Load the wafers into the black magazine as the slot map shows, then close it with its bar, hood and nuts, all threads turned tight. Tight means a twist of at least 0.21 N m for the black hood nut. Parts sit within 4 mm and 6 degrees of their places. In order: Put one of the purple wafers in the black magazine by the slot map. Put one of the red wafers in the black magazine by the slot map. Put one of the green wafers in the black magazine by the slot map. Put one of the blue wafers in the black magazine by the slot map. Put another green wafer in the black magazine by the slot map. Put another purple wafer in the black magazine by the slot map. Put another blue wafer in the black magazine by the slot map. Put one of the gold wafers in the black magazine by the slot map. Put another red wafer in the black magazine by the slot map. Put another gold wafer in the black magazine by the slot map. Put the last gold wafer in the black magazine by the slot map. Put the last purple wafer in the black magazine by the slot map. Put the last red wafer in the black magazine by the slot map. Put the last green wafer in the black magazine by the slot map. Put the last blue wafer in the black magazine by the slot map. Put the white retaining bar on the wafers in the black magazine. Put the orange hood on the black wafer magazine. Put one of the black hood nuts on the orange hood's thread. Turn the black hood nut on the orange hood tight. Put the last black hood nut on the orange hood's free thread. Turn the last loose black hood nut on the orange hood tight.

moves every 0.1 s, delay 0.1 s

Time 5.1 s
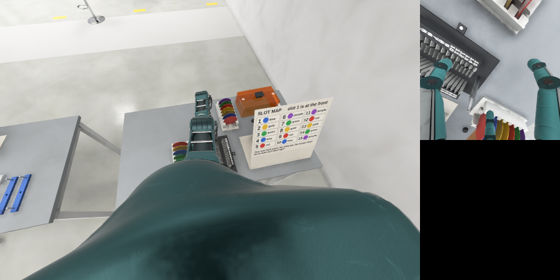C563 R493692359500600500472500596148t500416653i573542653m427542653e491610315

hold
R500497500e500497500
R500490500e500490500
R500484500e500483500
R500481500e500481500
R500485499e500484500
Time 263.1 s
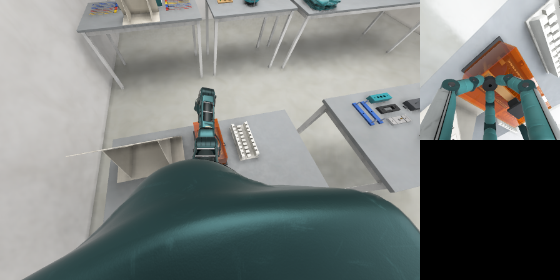C563 R491682374507598484540482410023t500479652i517510652m484509652e494625301

R500498500500516499500i485491492m515494492
Ri485491492m515494492
Rm515494492
Ri485491492m515494492
R500499500500500500500t500507497i489493494m512495494
R500499500500499500500t500502499i496498498m504498498
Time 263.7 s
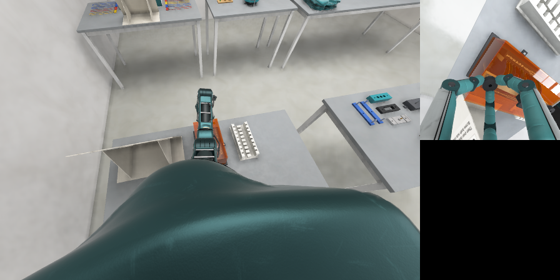C563 R491682374505598483527483405024t500479652i518510652m484509652e494625301

R500498500500496500500t500499500i501500500m499500500
R501496500500489500500t500499500i501501500m499501500
R501495500501480500500t500498500i501501500m499501500
R500496500501466501500t500498500i502501500m499501500
R500498498500454501500t500494500i505503500m495503499
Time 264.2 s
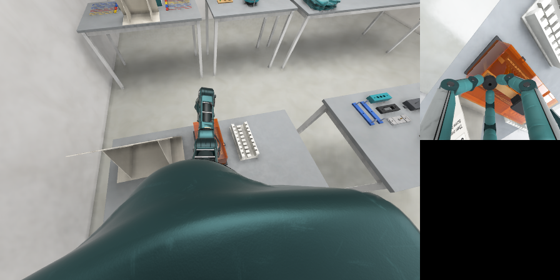C563 R491680375509599487555484418029t500477652i520511653m481511653e495625302

R500499499500449500500t500496500m494503499
R499500499500448500500t500497500
R499500500499448500500
R500500499499448500500
R500499499500448500500
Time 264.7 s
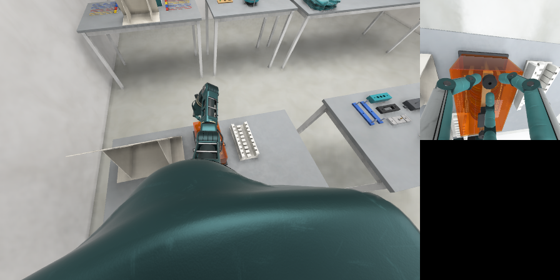C563 R491680374517599500599483498039t500472652i524514653m476514652e497619308

R500500499500448500500
R501500499500449500500
R501500499499449500500
R500499500499448500500
R500499500500448500500
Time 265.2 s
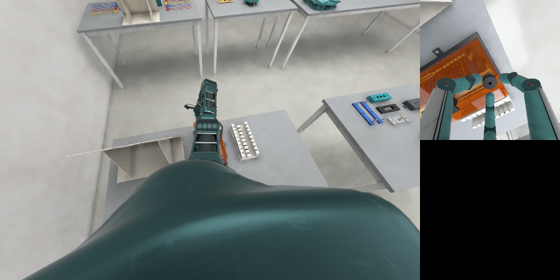C563 R491680374510599513558483580039t500472652i524514653m475514652e495609315

R500500500500448500500
R500500500499448500500
R501499500500448500500
R500499500500448499500
R500500500500448499500
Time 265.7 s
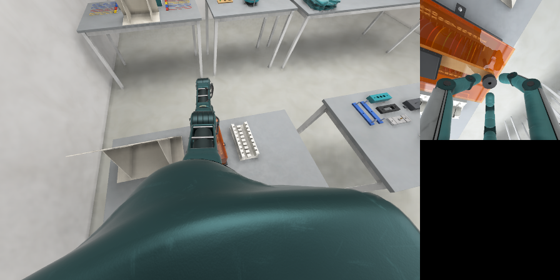C563 R491680374495599516476483596039t500472652i524514653m475514652e492606318

R500500500500448499500
R500500500500448500500
R500500500500449500500
R500500501500449499500
R500500501500448499500
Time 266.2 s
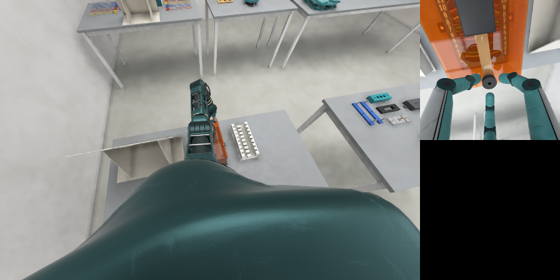C563 R491680374484599504405484526039t500472652i524514653m475514652e489615311

R500500501500448500500
R500501500500448500500
R499501500501448500500
R499500500501449500500
R500501500500449500500
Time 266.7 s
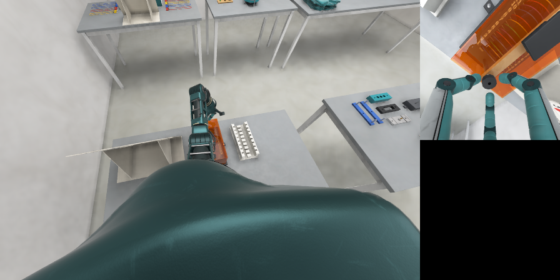C563 R491680374487599490425484436039t500472652i524514653m475514652e490623303

R500502501500450500500
R500503501500459500500
R500503500500470500500
R500502500499484501500
R500501500500495501500
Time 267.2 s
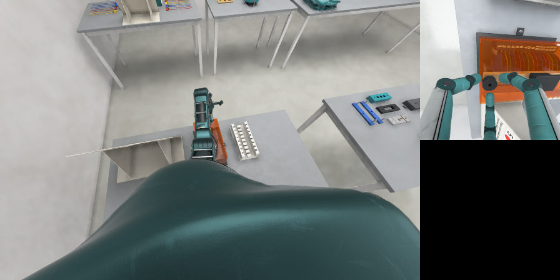C563 R491681374497599484478483404039t500472652i524514653m475514652e492625301

hold
R500500499500500500500
hold
Rt500502501i497498500m501499501
Rt500504501i495497500m503498501
Rt500505500m504498500
